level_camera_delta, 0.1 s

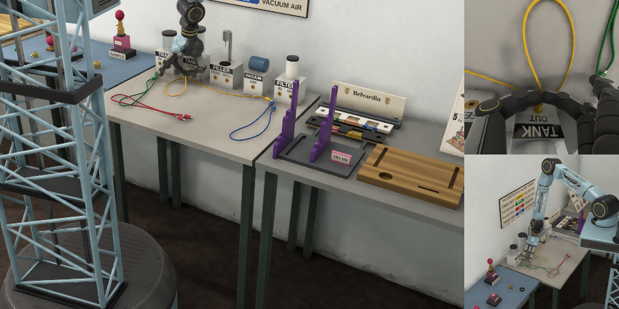R -155 795 1908, -8 98 19, -94 -14 30, 0, tips 0 -11 158, 30 94 176, 0 9 162, -30 95 176. Camera 830, 1 52 86, 100 -3 0

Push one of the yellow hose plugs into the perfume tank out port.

R505499508500500500500t500516489i500500500m500472479r500499500
